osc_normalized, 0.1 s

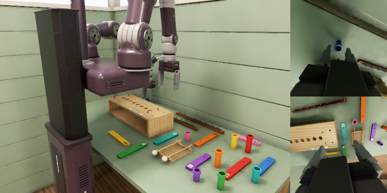R 337 -93 1028, 0 0 -100, 0 -100 0, 94. L 551 307 829, 0 0 -100, 19 -98 0, 48. Base. Camera -430 -825 1298, 62 73 -30, 76 -65 0

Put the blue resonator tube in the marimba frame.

[0.000, 0.000, 0.000, 0.000, 0.000, 0.000, -1.00, 0.000, 0.001, -0.023, 0.000, 0.000, 0.000, -0.01, 0.000, 0.000, 0.000]
